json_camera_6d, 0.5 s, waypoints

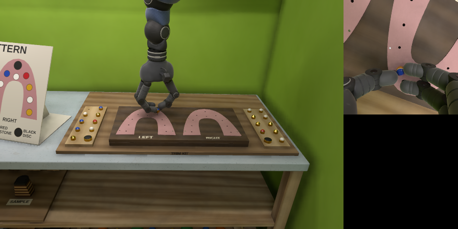R -52 -18 941, -3 88 47, -93 15 -34, 5, tips 0 -16 159, 15 13 161, -15 10 159. Base. Camera 484, 4 -88 -47
{"arm": {"position": [-0.052, -0.018, 0.941], "rotation": [0.370, 0.448, -0.814, -0.928, 0.149, -0.340], "gripper": 0.005, "thumb": [0.000, -0.016, 0.159], "index": [0.015, 0.013, 0.161], "middle": [-0.015, 0.010, 0.159]}, "base": [0.000, 0.000, 0.000]}

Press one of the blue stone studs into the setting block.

{"arm": {"position": [-0.052, -0.011, 0.945], "rotation": [0.369, 0.454, -0.811, -0.929, 0.147, -0.341], "gripper": 0.002, "thumb": [0.000, -0.014, 0.158], "index": [0.015, 0.011, 0.159], "middle": [-0.015, 0.010, 0.159]}, "base": [0.000, 0.000, 0.000]}
